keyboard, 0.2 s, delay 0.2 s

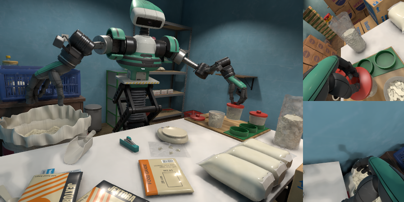R -331 151 563, 0 98 -17, -100 1 6, 85, tips 15 -3 124, 21 97 126, 4 97 126, -13 98 122, -27 94 107. L 463 189 938, -1 100 1, -77 -1 64, 13, tips 15 -34 125, 23 -60 125, 5 -63 126, -10 -43 56, -22 -42 51. Base. Camera 1083, 1 22 97, 100 -7 0

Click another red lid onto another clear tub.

L> d19 f2 s24 x12
